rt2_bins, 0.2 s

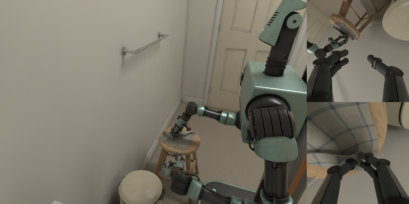R 462 -276 494, 40 7 -92, 50 82 28, 0, tips 0 -5 146, 12 8 147, -12 5 148. L 394 85 602, 39 -82 -42, 70 56 -45, 45, tips 0 32 145, 12 -31 147, -12 -30 147. Camera 230 792 1311, 30 -83 -47, -94 -35 1

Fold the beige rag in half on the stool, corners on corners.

0 141 144 127 114 133 131 255 128 128 128 128 128 128 128 128 128 128 128 128 128 128 128 164 128 128 128 128 128 128 128 128 128
